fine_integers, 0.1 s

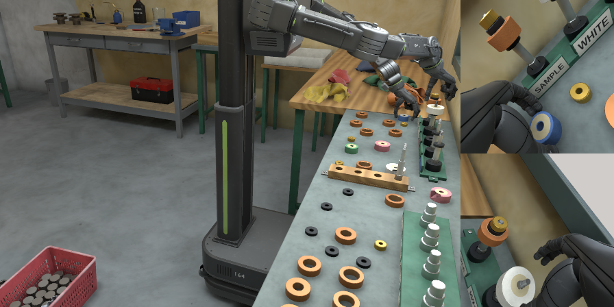R 611 145 152, 0 0 -100, 87 49 0, 68, tips 12 -1 105, 20 79 106, 5 79 105, -8 33 52, -18 33 48. L 524 299 18, 0 0 -100, -100 9 0, 50, tips 13 -8 105, 20 -71 105, 5 -71 105, -8 -34 55, -18 -33 50. Base. Camera 442 -1351 563, -35 83 -43, 92 39 0
61095,14467,15186,15805,27122,-3,6775,1247,-120,10461,2018,7895,10553,502,7935,10507,-840,3338,5229,-1787,3282,4806,52380,29855,1751,-21131,23219,-43,4998,1284,-811,10458,1965,-7063,10544,521,-7076,10511,-830,-3380,5519,-1818,-3251,4978,0,0,0

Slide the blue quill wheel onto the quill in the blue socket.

61066,14445,16197,15802,27137,-26,6774,1254,-98,10466,2017,7896,10551,499,7918,10506,-850,3367,5458,-1787,3282,5006,52385,29864,1747,-21128,23213,-39,4985,1300,-813,10457,1965,-7057,10547,520,-7156,10513,-834,-3372,5520,-1738,-3208,4919,-20,-15,-2
